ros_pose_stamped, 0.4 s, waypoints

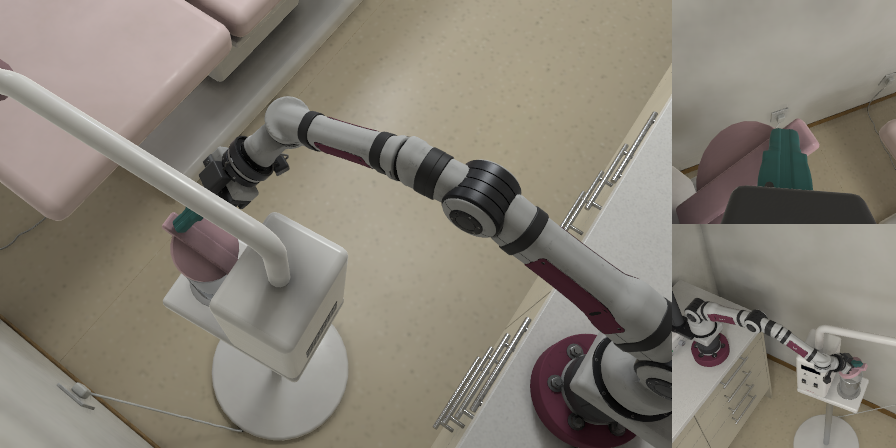R 182 -643 982, 67 -36 -65, -46 -89 2, 0. Camera 347 -259 1849, -32 -21 -92, -59 81 2
pose: {position: {x: 0.1816, y: -0.6432, z: 0.9824}, orientation: {x: 0.884, y: -0.209, z: 0.403, w: 0.109}}
gripper: {position: 0.0000}

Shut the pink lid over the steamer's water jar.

pose: {position: {x: 0.1844, y: -0.6671, z: 0.9328}, orientation: {x: 0.877, y: -0.257, z: 0.383, w: 0.137}}
